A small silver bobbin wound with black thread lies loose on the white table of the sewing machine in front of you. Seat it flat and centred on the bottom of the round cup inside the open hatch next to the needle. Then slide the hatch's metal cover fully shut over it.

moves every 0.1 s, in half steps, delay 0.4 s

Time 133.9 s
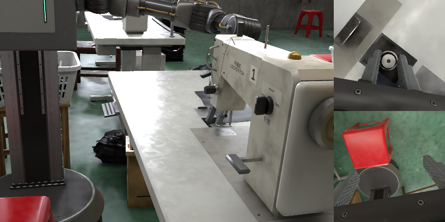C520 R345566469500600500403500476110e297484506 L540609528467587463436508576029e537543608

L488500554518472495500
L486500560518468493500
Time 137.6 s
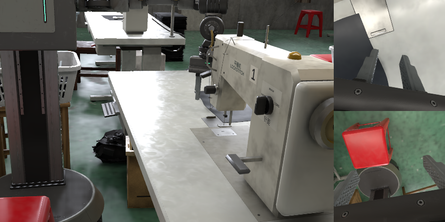C520 R345566469500600500403500476110e297484506 L535597547497599488404501528052e538523616

hold
L500498500
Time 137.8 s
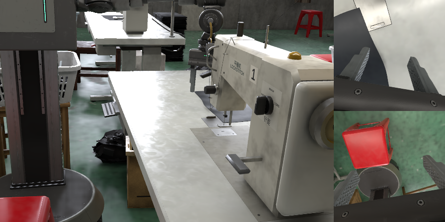C520 R345566469500600500403500476110e297484506 L534592550497599488404501528070e537519618

hold
hold
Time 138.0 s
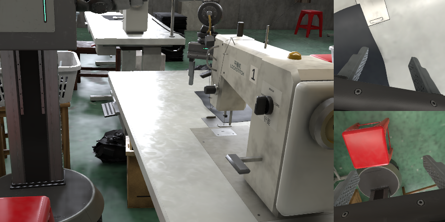C520 R345566469500600500403500476110e297484506 L534589552497599488404501528070e537517620

hold
hold
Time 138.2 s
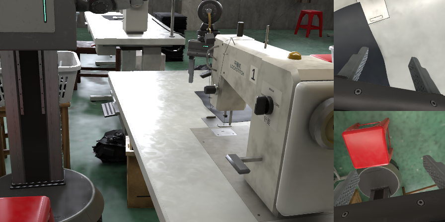C520 R345566469500600500403500476110e297484506 L534588552497599488404501528070e537517620

hold
hold
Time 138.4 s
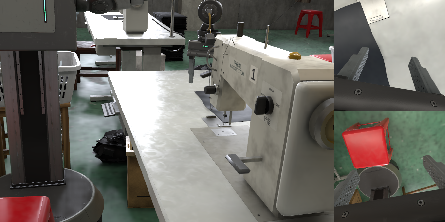C520 R345566469500600500403500476110e297484506 L534588552497599488404500528070e537517620

hold
hold
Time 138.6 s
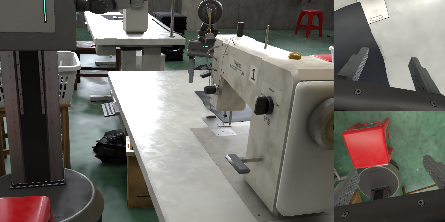C520 R345566469500600500403500476110e297484506 L534588552497599488404500528070e537517620

hold
hold
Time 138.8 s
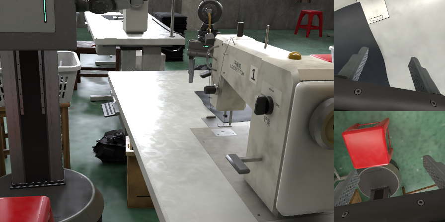C520 R345566469500600500403500476110e297484506 L534588552497599488404500528070e537517620

hold
hold
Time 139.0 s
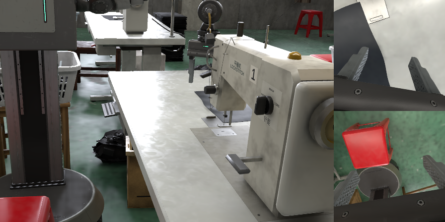C520 R345566469500600500403500476110e297484506 L534588552497599488404500528070e537517620

done
